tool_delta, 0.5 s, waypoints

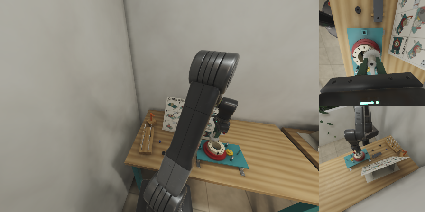R 364 552 472, 0 100 0, 13 0 99, 23. Base. Camera 1562, 0 57 82, 100 0 0

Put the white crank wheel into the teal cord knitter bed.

R338459524500500508477 B500500500
